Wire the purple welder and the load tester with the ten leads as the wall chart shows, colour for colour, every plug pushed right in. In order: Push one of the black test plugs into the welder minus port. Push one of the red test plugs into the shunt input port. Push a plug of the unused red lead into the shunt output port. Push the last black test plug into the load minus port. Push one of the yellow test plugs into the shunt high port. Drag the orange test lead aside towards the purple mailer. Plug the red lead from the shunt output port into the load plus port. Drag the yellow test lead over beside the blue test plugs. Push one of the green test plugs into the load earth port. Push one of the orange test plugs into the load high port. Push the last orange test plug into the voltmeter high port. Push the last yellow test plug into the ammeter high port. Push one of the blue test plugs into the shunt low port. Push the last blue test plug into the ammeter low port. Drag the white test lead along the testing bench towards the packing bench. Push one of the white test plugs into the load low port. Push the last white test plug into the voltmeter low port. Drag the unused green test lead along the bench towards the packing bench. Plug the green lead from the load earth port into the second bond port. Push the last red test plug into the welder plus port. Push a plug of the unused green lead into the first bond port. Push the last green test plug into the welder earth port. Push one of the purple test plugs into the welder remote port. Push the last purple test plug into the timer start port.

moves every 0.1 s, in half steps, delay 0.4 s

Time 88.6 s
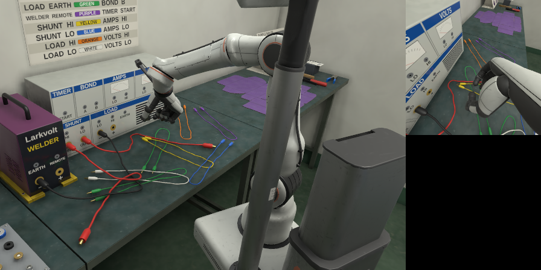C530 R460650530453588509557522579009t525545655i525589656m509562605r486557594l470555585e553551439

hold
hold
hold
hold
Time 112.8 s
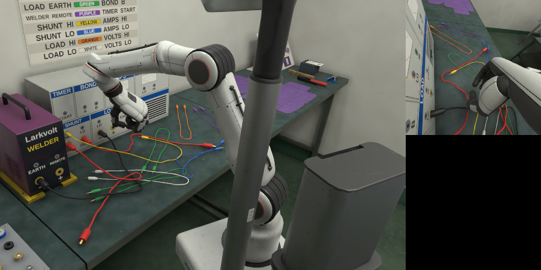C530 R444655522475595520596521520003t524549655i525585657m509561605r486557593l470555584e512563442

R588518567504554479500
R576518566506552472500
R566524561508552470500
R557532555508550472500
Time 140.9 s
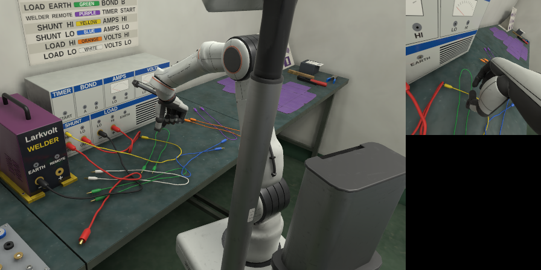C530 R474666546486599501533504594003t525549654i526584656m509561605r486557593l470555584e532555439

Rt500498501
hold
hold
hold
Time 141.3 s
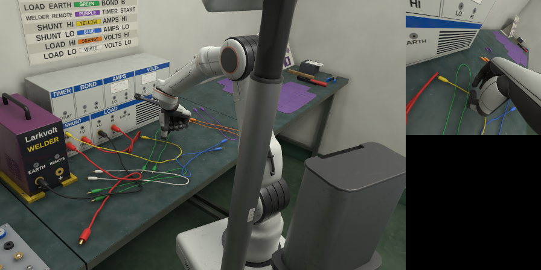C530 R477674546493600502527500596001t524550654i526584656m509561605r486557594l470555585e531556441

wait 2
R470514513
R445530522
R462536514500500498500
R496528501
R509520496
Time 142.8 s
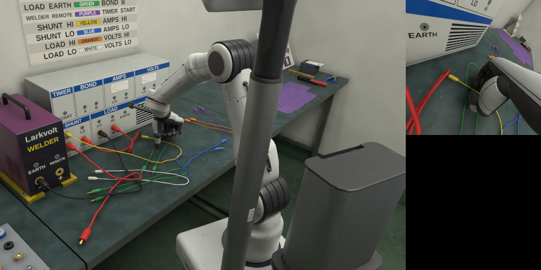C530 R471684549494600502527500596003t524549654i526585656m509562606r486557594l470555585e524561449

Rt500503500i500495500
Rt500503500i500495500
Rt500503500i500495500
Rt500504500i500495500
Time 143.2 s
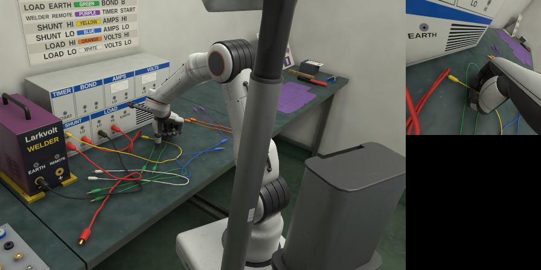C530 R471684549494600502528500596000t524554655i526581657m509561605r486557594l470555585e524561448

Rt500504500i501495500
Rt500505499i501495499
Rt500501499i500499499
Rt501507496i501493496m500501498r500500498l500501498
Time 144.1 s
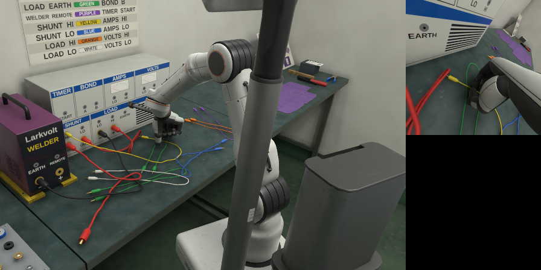C530 R471684549494600502528500596000t524558655i526576657m509562605r486558594l470555585e524561448

Rm500500496r500501496l500501497
Rm500500496r500501496l500501497
Rm500500496r500501496l500501497
Rm500500496r499501496l500501497
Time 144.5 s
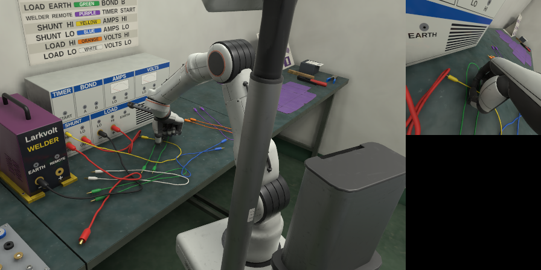C530 R471684549494600502528500596000t526558655i528575656m509562598r486557588l470557579e524561448

R504498499500502500500m500501497r499501497
R518490498500508500500m500501497r499501497l500501498
R535478499500514500500m500502498r500502498
R549466498500518500500l500501499
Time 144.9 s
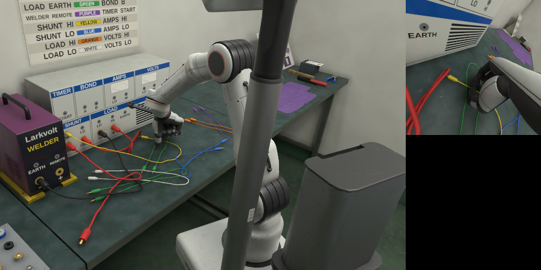C530 R471684549494600502528500596000t526558655i528575656m509562593r486558583l470558575e524561448

R558464496500522500500r500502499
R567470490500524500500
R576476484500526500500
R578486475500528498500
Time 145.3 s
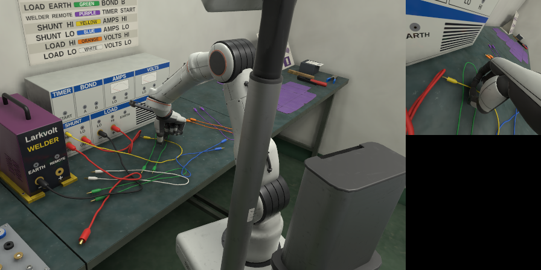C530 R474682549494600502533500594000t526558655i528575657m509563589r486559580l469559573e525560447

R579498467500528498500
R571510460500528498500
R566518455498528498500
R555524453498526498500
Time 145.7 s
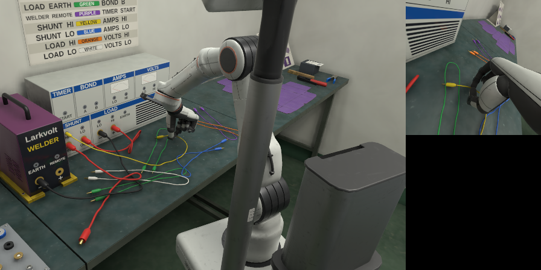C530 R488675547493600504549500587000t526558655i528575657m509564589r486561579l469560572e531556442

R545526453500522498500
R535526456500520498500
R525520462498516498500
R513512477498510498500
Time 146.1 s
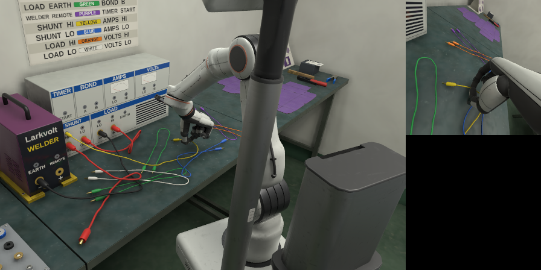C530 R504677538494600505566500575000t526558655i528575657m509564589r486561579l469560572e536554437

hold
hold
hold
hold
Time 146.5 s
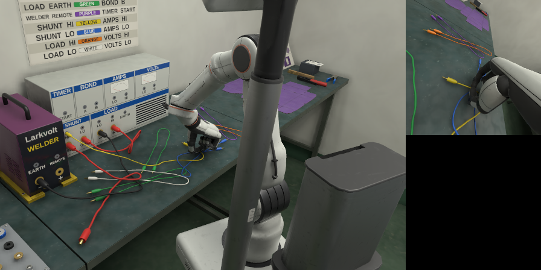C530 R512682529495600506577500564000t526558655i528575657m509564589r486561579l469560572e537553435

hold
hold
R500500498
hold
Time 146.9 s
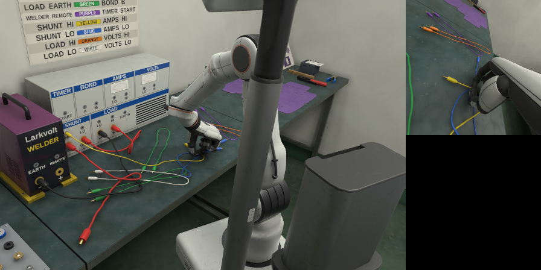C530 R512683528496600505578500563000t526558655i528575657m509564589r486561579l469560572e537553435

hold
hold
R514494509
R529492518
R538490526
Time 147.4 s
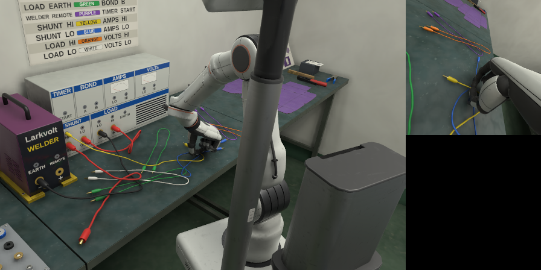C530 R512683528496600505578500563000t526558655i528575657m509564589r486561579l469560572e537553435

R541492530
R538496526
R531498522
R519498512
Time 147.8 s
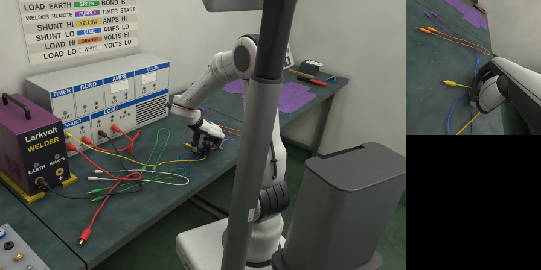C530 R516682531496600505578500563000t526558655i528575657m509564589r486561579l469560572e538553435

R507498505
hold
hold
hold
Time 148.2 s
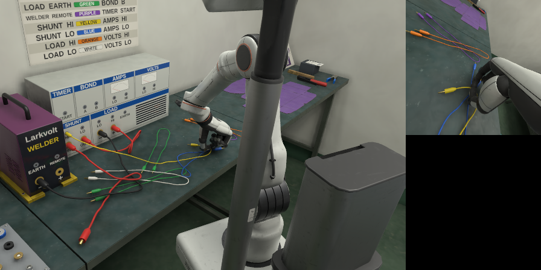C530 R523681537496600504578501563000t526558655i528575657m509564589r486561579l469560572e540553437

R500502498
Rt500508494i500492494m500499504r500499502l501499502
R502502500t499496498i498504498m500497510r500499506l501497507
R502500500t499487500i497513500m500499510r500495510l502495509
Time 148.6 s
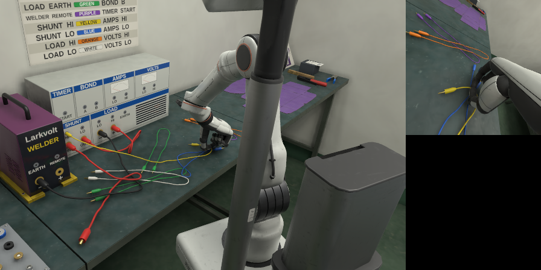C530 R524681537496600505578500563000t526558655i528575657m509564589r486561579l469560572e540553437

Rt500486501i498514501m500499507r500497511l501497509
R500494498m500500503
R502470500t500496500i500503500m500500503r500500503
R500442500m500500503r500500502l500500502
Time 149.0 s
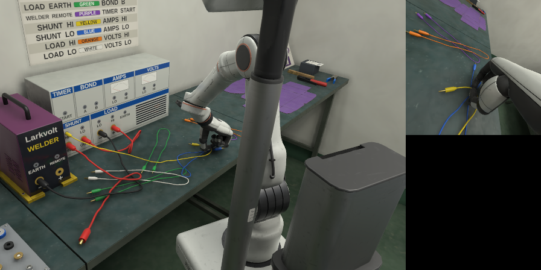C530 R524682537496600505578500563000t524556653i526577655m509561596r486560584l469557576e539553437

R498422498498496500500t500501500m500500503
R492418493492490502500i500499500m500500503
R479440486484478501500t500501500m500500503
R465470479476464503500t500501500
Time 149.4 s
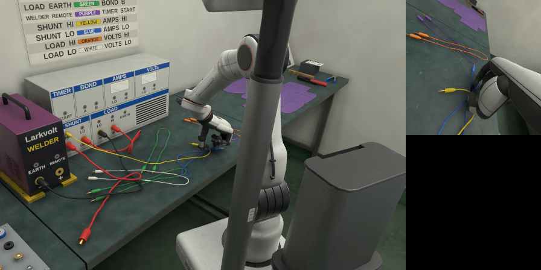C530 R523678537496600505578500563011t524543655i525590656m509562601r486557592l470555583e540553436

R458488474472454504500
R454490475473450508500
R452490478477448509500
R451486482482444510500
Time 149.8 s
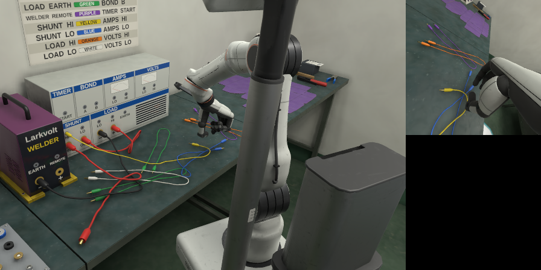C530 R520664534495600496570506571009t524544655i525589656m509561605r486557594l469555585e544551427

R453484483484446512500
R456482485488446513500
R454480487491446514500
R454478487493446516500
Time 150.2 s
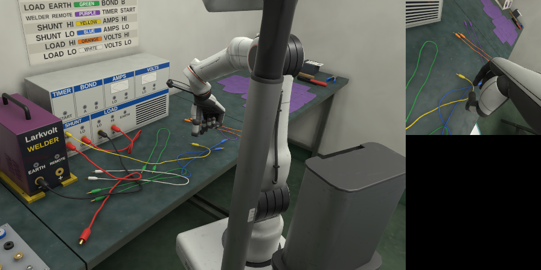C530 R510661528496597476538524590009t524545655i525589656m509561605r486557594l469555585e545551426

R454482485493446516500
R453486480493446516500
R452492476491446516500
R453500471489446517500
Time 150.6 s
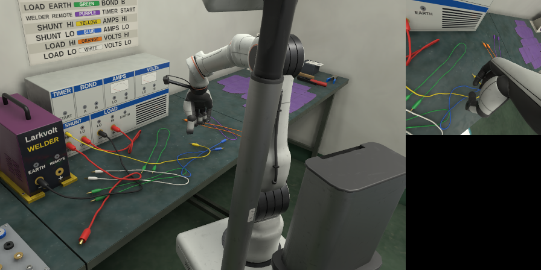C530 R499657524501594467497533594009t524545655i525589656m509561605r486557594l469555585e545551426

R451510470490444519500
R450516466492444518500
R450520466494444520500
R450522468494444522500
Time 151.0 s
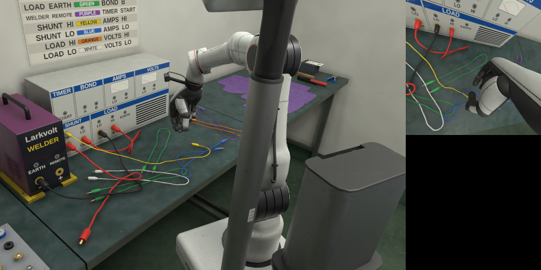C530 R489655519506593463456536582009t524545655i525589656m509561605r486557594l469555585e545551428

R451526472495446526500
R449528472498448527500
R449530474500450529500
R449534474502454530500
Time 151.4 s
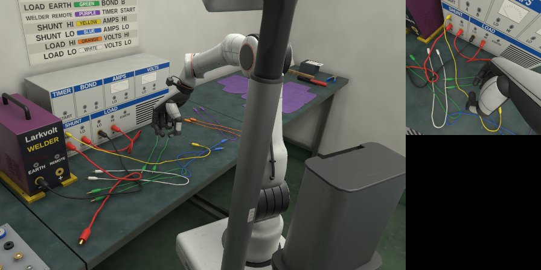C530 R478658512511592462422532553009t524545655i525589656m509561605r486557594l469555585e541553435

R457540479504464528500
R468544482503474524500
R482546483501484516500
R496538489
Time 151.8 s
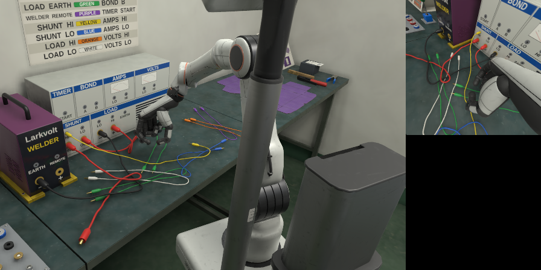C530 R467664507508594466403515517009t524545655i525589656m509561605r486557594l469555585e537556444

R503522493500500502500
hold
R502500498
hold
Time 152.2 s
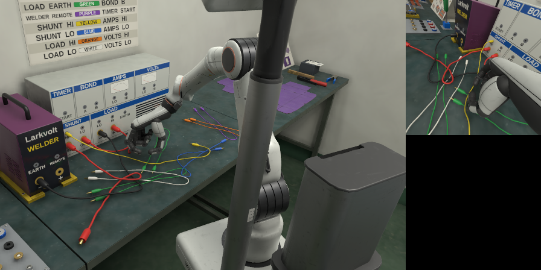C530 R460673504501595469400501500009t524545655i525589656m509561605r486557594l469555585e533559451

hold
hold
R502498500
hold
hold
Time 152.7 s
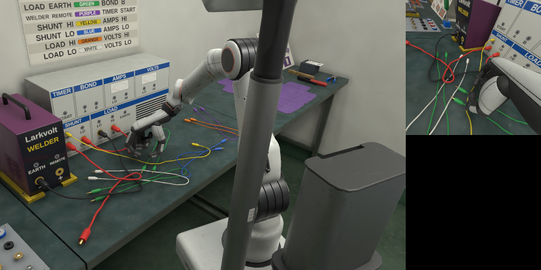C530 R460675503500595469400500500009t524545655i525589656m509561605r486557594l469555585e532560451

R499508484500498500500
R498520470
R496524464
R495522468500498502500
R498520480
R498518492
R492512500
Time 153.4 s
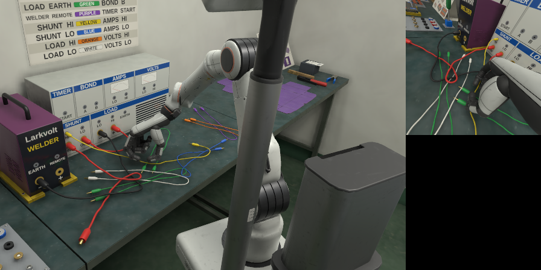C530 R459678500501595469400501499009t524545655i525589656m509561605r486557594l469555585e532559451

R484506503
R480504504
R480504502
R490506500
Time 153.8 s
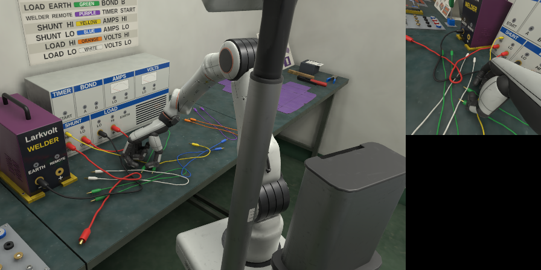C530 R458682496501595469400500498008t525545654i525589656m509561605r486557594l469555585e531560451

R502508500t499500500
R508506498
Rt499499500i500495500
hold
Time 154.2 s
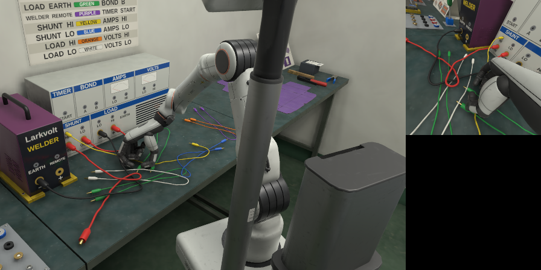C530 R454683497501595469400501498009t525545654i525589656m509561605r486557594l469555585e529561452

R503506497i500495500
Ri500495500
Ri500495500
Ri501495500
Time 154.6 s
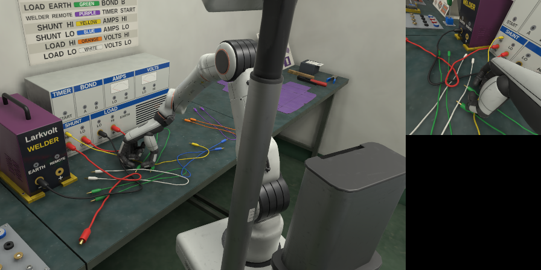C530 R454683497501595469400501498007t525546654i525586657m509561605r486557594l469555585e529561452

Ri501495500
Ri501495500
Ri500495500
Ri500495500
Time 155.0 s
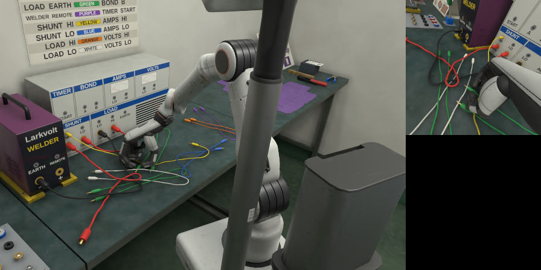C530 R454683497501595469400501498004t525545654i526581657m509561605r486557594l469555585e528561452

Rt500502501i500499500
Rt500507499i501496498m499501498r500501499l501501499
Rm499501497r500501498l501501498
Rt500506499m500500497r500501497l501501497
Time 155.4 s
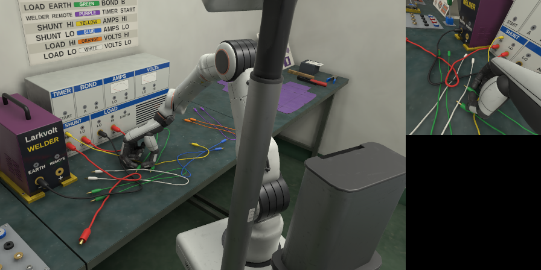C530 R454683497501595469400501498002t525545654i526575657m509561605r486557594l469555585e528561452

Rt500505499i501495498m500500498
Rt500506498i501495497m500500498r500500498l500500498
Ri501494497m500500498r500500498
Rt500507498i501493496m500500498l500500498
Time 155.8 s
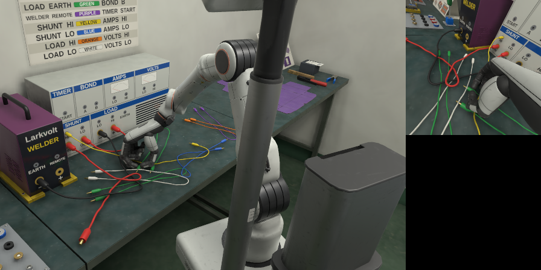C530 R454683497501595469400501498000t525548654i527574657m509562603r486558592l470556583e529561452

R503502497
Rt501508498i501492496m500500498r500501498
Rt501509497
Ri501491495l500500499
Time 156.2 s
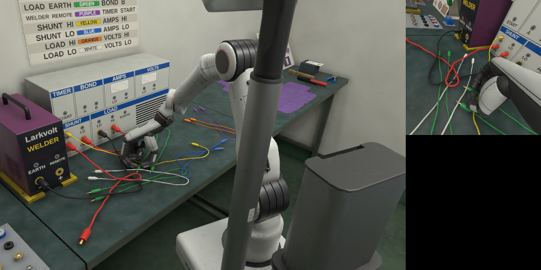C530 R454683497501595469400500498000t525549654i527574657m509562601r486558590l470556581e529561452

Rt502510496m500500499
Rt502511496i502490494m500500499r499500499
hold
Rt502512496i503489494m500500499r500500499l501501499
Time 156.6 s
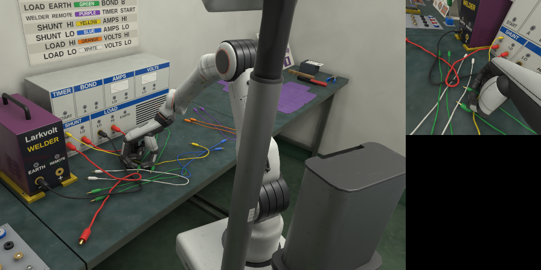C530 R454683497500595469400500498000t524549654i527574657m509562599r486558588l470556580e529561452

hold
Rt502513495i502487493m500500498r500501499l501501499
hold
Rt502515493i498487492r500500499l500500499
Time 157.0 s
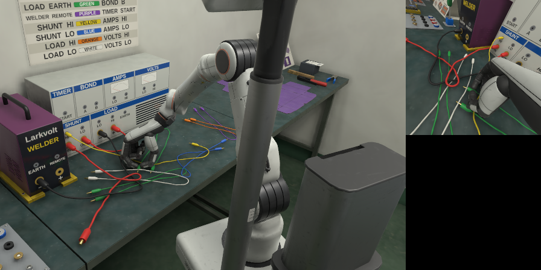C530 R454683497500595469400500498000t524549654i527574657m509562598r486558587l469556579e529561452

hold
Rt504517492i498486491m500500499r500500498
hold
Rt504518492i504484490l501500499
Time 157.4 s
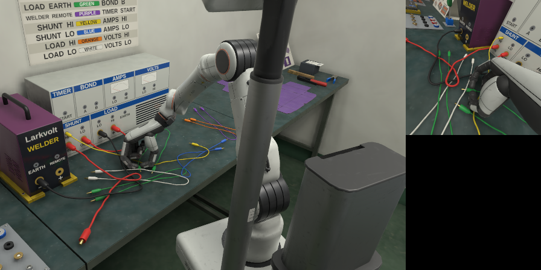C530 R454683497500595469400500498000t523549655i533573657m509562596r486559586l470557578e529561452

R503498516
R502490538
R505470540500502500500t504519491i504482489m500501498r499501499l500501499
R511442522500506498500
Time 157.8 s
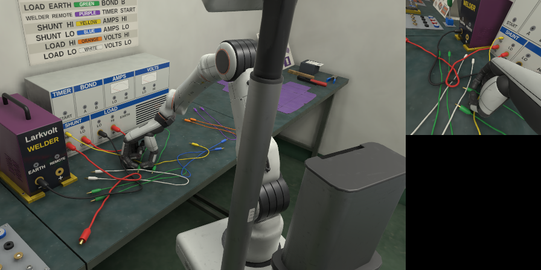C530 R454683497500595469400500498000t523549655i527574657m509562595r486559585l469557577e529561452

R524416499499512496500t504521490i504481487r500501499
R539396483497518495500
R553386470496524493500t504522489i504480486m500500499r500501499l501500499
R559388461496530491500
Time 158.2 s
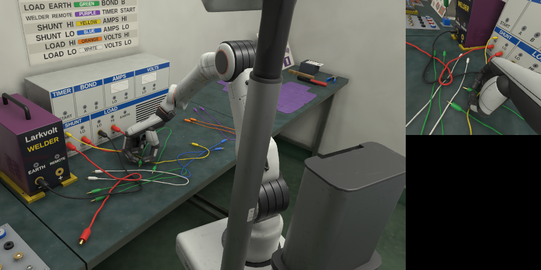C530 R455679503500595469400500499000t523549655i526574658m509563594r486559584l469558576e529562455

R565394449494532491500t504523488i504479485m500500499r499500498
R567404443494534491500
R569414438494538489500t504524487i504478484m500500499r500500499l500500499
R570424436492540490500
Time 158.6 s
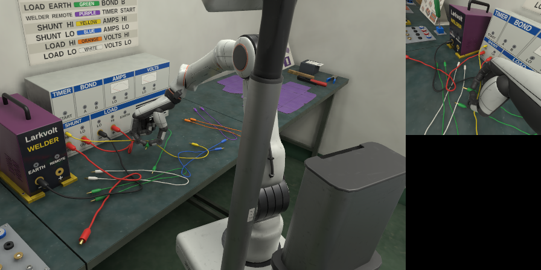C530 R464657499499594467401504515000t523549655i527574658m509563593r486560583l469558575e538554440

R568438434492542491500t505525487i505477484m500500499r500501499l500501499
R568452434492546491500
R563468439492548491500t505526486i505476483m500500499r500501499
R543484462494534493500
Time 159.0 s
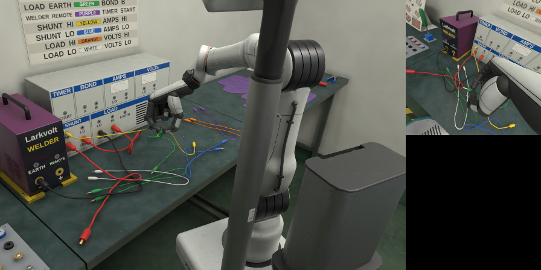C530 R478637487495594465410511542000t523549655i527574658m509563592r486560582l469558574e552550412

Rt505527485i506475481m500501499r500501499l501500499
R502502500497500497500
hold
hold
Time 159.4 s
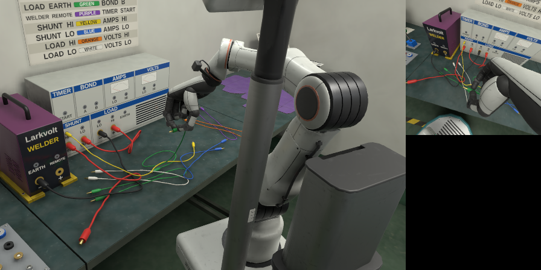C530 R491628473486592464430516570000t523549655i527574658m509563591r486561581l469559574e563557383

R492504518499506494500
R484508538498516490500
R473514557497526486500
R466518569499532484500
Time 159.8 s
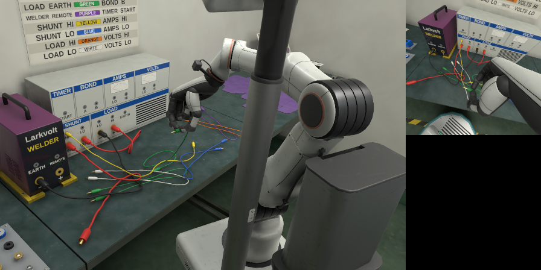C530 R492628473486592464432518571000t523549655i527574658m509564590r486561580l469559573e564559380

R459522576501538485500
R458526579501542487500
R458528579502546489500
R461528574503548493500
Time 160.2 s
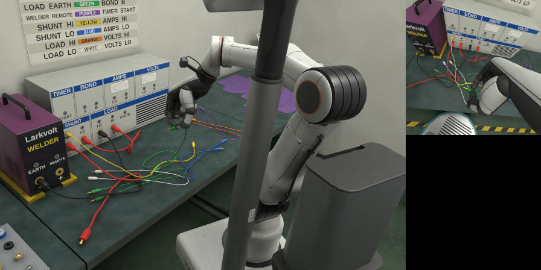C530 R488630482489592463445525580000t523549655i527574658m509564590r486561580l469559573e563555388

R461526574503550495500
R461526574503552497500
R461526574505552497500
R463526574508552498500
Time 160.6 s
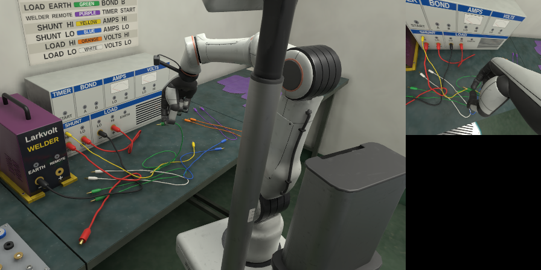C530 R479636499487593466475530592000t523549655i527574658m509564590r486561580l469559573e557551405

R463526575511554502500
R463526574513552503500
R461530574515550505500
R460534572516548507500
